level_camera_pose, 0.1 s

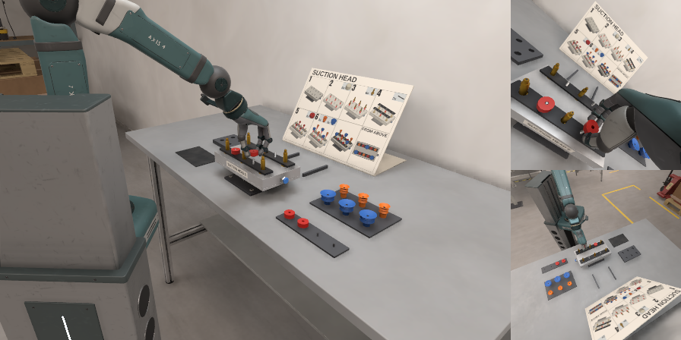R -7 386 937, 0 100 0, 86 0 51, 20, tips 15 29 124, 24 64 126, 6 63 125. Base. Camera 511, 0 43 90, 100 1 0
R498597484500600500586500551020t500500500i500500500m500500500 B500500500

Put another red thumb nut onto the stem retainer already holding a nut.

R498598485500600500586500551005t501513497i499493498m500496499
